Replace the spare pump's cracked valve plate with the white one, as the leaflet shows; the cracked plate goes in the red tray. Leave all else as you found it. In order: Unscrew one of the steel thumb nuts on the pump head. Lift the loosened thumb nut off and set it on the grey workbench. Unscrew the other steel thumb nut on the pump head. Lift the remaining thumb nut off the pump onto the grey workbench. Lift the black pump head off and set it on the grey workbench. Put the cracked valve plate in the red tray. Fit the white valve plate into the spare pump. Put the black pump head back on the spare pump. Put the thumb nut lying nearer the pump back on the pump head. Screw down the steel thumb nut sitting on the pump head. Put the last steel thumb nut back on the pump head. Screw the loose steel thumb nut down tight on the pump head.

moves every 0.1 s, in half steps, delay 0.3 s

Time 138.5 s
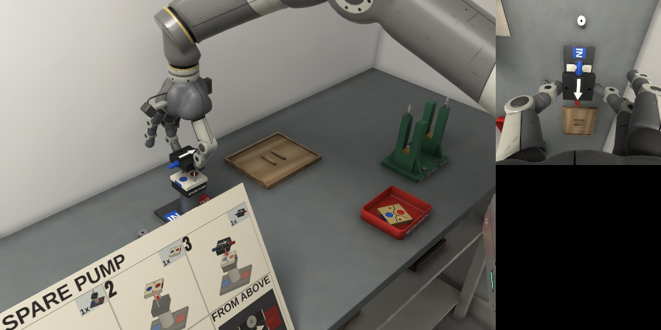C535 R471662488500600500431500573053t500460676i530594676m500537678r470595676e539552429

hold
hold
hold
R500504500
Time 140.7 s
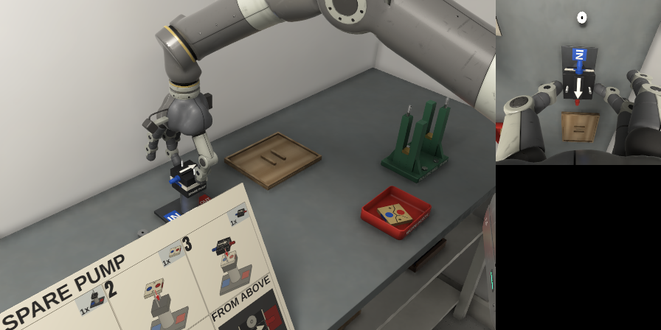C535 R471669488500600500431500573058t500458676i530594676m500540678r470595676e537554430

R491458442499486499500t500499500i500518489
R483472427499480499500i500514490r500512491
R475492425500478500500i500510492r500509493
R464524442500480500500
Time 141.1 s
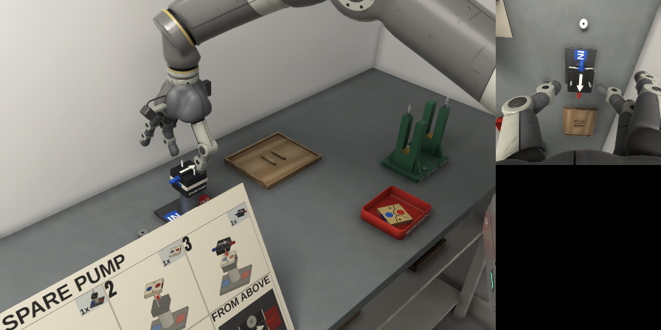C535 R470659482500600500428500570064t500456676i530612667m500542678r470613667e540547425

R456554465500482500500i500503497r500503497
R448578485500484500500
R445586495500486500500r500502498
R446586496500488500500i500504497r500504496
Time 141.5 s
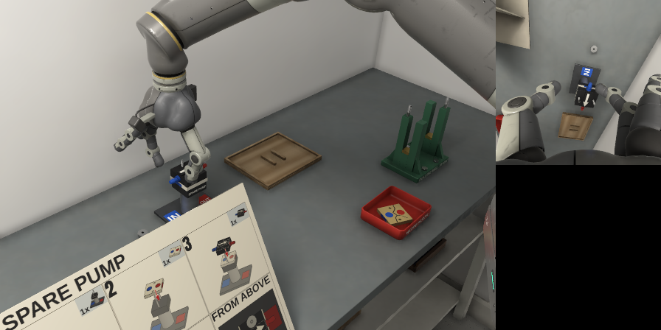C535 R463660468500600500418500558064t500455676i530623658m500542678r470623658e536549420

R452580496501488501500
R463560499500492503500i500503497
R476536499500496503500i500501499
R490516502r500505496
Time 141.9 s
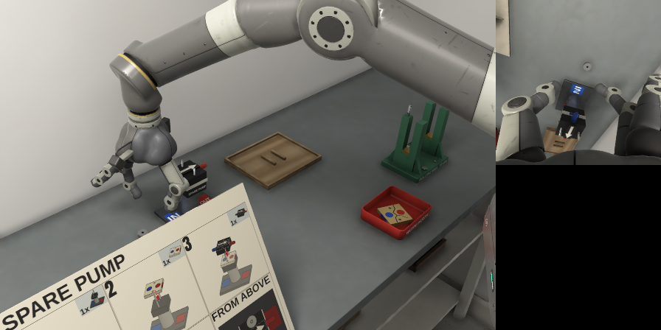C535 R452679466501600500413501549064t500455676i530623658m500543678r470622660e528569423

R497504500
Rr500503497
R500498500500498500500
hold
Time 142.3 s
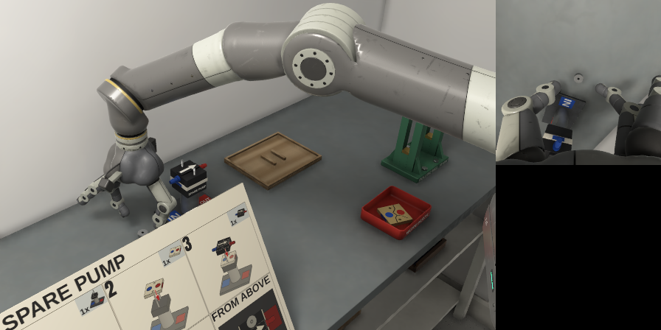C535 R447686466500600500411500546064t500455676i530625657m500543678r470624658e526575424

hold
R500510500t500504500m500496500
R500518500t500512500m500488500
R500528500m500488500
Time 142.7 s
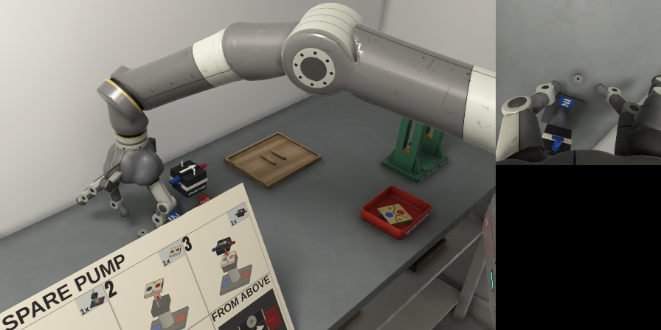C535 R447686466500600500411500545064t500455676i530625657m500543678r470625656e526575424

R499534501t500512500m500488500
R500534500t500502499i500499501m500497499r500499501
R500526500t500505499i500496504m500493498r500495504
R500516500t500501500i500499500m500499500r500500501
